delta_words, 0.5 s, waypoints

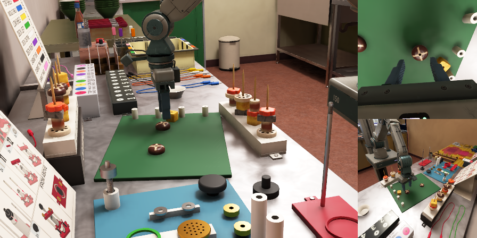R -56 360 1034, 1 100 0, -18 1 98, 52. Base. Camera 422, -2 35 94, 100 5 0

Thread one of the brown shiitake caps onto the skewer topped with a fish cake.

R left 8 down 5 away 6 tipaway 0
